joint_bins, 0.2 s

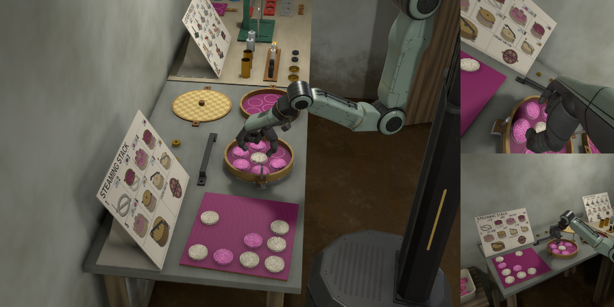R joints -32 -2 122 -22 -88 31, 493 184 110, 1 -1 -100, 100 -9 1, 40, tips 19 15 141, 19 97 142, 8 52 89, -13 49 80. Torso joints 698. Base. Camera 175 1644 1214, 22 -77 -60, -96 -27 0

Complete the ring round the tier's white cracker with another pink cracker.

99 142 116 104 107 167 89 128 128 128 128 128 128 128 128 128 128 128 128 128 128 128 128
